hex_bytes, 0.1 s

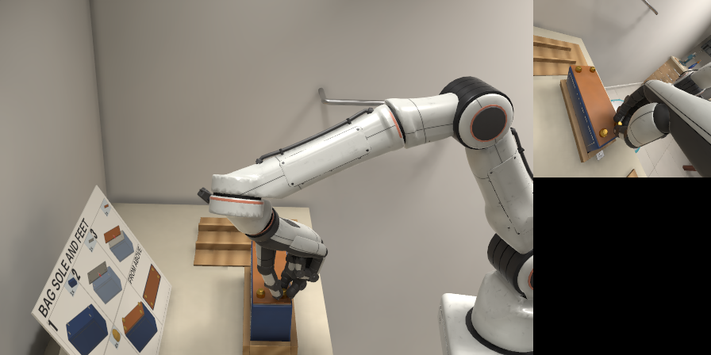R 58 722 968, -1 100 1, 77 0 63, 3, tips 21 54 175, 34 79 177, 8 78 177, -14 60 80, -31 59 72. Base. Camera 862, 2 45 89, 100 -4 0

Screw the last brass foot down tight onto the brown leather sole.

8067FA7F581E806651F7D80080080080680E802800800800800800800800800800800800800
